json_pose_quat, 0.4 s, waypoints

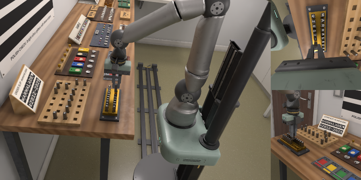R 362 -29 98, 0 0 -100, 100 -1 0, 11. Base. Camera 351 772 687, -8 -79 -60, -99 1 11
{"arm": {"position": [0.362, -0.029, 0.098], "rotation": [0.002, 0.709, 0.705, 0.002], "gripper": 0.011}, "base": [0.000, 0.000, 0.000]}

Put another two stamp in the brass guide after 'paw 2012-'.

{"arm": {"position": [0.362, -0.029, 0.093], "rotation": [0.001, 0.709, 0.705, 0.001], "gripper": 0.000}}
